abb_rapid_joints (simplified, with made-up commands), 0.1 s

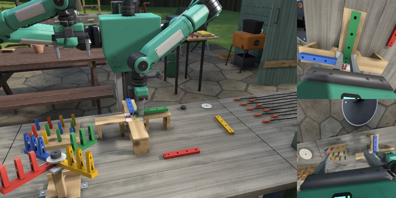R joints 117 66 -83 129 -61 106 -113, 383 -291 321, 0 1 -100, 0 100 1, 110. L joints 115 5 -123 95 -64 60 -14, 538 -47 101, 0 0 -100, 100 0 0, 21. Torso joints 570. Base. Camera 1353 -202 566, -87 21 -44, 24 97 -1
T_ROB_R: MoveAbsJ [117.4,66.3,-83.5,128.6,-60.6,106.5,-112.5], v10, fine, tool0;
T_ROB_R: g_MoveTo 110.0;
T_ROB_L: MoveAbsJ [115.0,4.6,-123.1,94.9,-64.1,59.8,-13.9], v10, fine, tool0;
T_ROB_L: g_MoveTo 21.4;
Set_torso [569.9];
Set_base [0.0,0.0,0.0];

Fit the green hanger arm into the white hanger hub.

T_ROB_L: MoveAbsJ [114.8,4.7,-123.3,95.1,-64.3,59.6,-13.8], v30, fine, tool0;
T_ROB_L: g_MoveTo 0.4;
